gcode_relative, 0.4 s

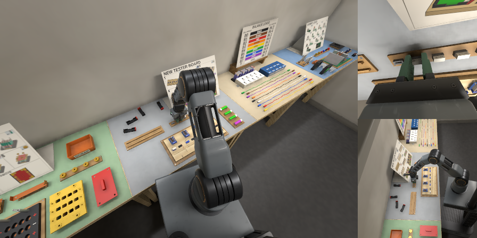R 529 -33 28, 1 0 -100, 21 -98 0, 21. Base. Head -19 53. Camera 10 142 746, 57 -20 -80, -32 -95 0

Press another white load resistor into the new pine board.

G91 G1 X-15.5 Y0.2 Z37.4 A0.0 B0.0 C0.0 S0.0
